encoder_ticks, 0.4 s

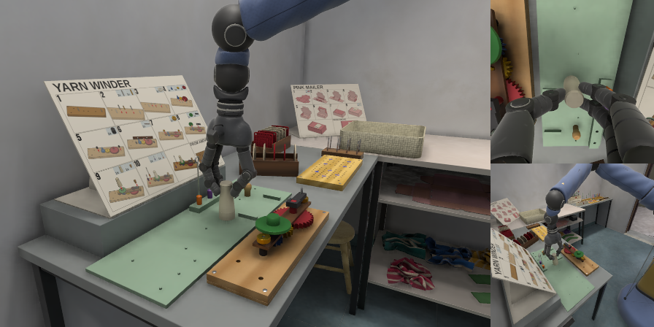R joints -26 121 6 104 -59 19 125, 649 -672 88, 6 -1 -100, 99 -10 6, 19, tips 0 -21 176, 15 20 178, -15 20 178. Torso joints 568. Base. Camera 320 -13 373, 38 -88 -29, -92 -39 0
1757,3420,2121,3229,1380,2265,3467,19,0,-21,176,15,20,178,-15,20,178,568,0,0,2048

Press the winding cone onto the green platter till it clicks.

1775,3424,2119,3232,1368,2274,3466,4,0,1,166,15,2,171,-15,3,171,568,0,0,2048
